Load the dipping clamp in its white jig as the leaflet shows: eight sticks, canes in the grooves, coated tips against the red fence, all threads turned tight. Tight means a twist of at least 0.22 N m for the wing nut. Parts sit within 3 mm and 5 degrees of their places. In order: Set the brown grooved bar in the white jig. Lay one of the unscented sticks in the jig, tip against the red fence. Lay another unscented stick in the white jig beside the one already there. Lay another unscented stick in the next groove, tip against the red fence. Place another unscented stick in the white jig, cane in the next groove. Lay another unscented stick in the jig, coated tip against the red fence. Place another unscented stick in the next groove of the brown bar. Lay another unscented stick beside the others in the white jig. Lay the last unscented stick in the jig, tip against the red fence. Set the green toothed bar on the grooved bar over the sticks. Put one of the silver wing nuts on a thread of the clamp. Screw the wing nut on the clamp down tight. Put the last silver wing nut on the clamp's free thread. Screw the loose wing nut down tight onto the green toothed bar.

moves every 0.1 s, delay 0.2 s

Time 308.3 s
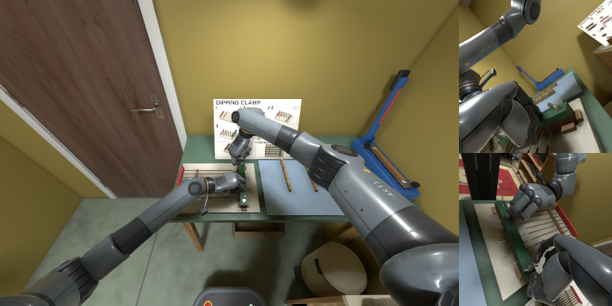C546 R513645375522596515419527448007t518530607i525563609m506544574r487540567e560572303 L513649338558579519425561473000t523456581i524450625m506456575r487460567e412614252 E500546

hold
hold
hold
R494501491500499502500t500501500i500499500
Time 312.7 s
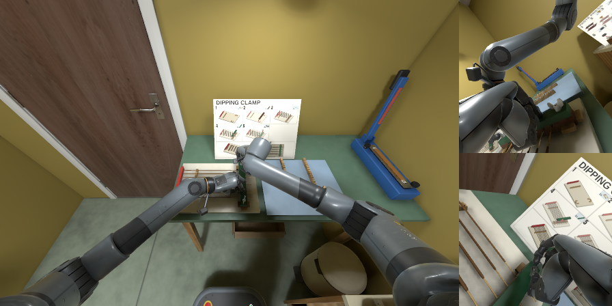C546 R514651375500600500475500597005t516530608i525560609m506544575r487540566e584598282 L512649338558579519425561473000t523456581i524450625m506456575r487460567e412614252 E500546

R502502499499519499500t503504499
R502502499500519499500
R502502499500519499500
R501502500499519499500t504504499
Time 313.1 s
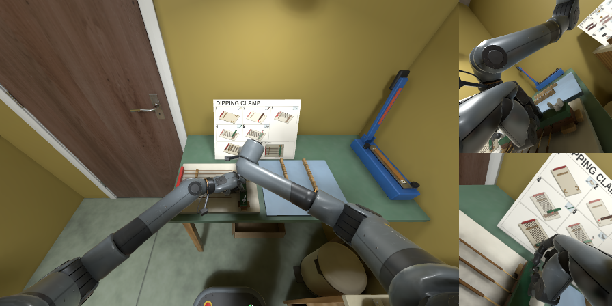C546 R514651375500600499502501600005t516531608i525561609m506544575r487540566e579601281 L512649338558579519425561473000t523456581i524450625m506456575r487460567e412614252 E500546

R501502500499520499500
R501501499500519499500t505504499i500500501
R501501499500519499500
R501502499499520499500t506504499
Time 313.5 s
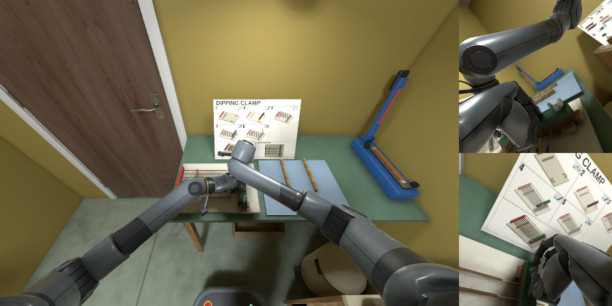C546 R514651374500600499529501596005t515531608i525561609m506544575r487540566e572603282 L512649338558579520425561473000t523456581i524450625m506456575r487460567e412614252 E500546

R501502499499520500500t507505499
R501502498499520500500
R501502498499519499500t508505498i500501500e473490514
R501502499499512499500t509505498
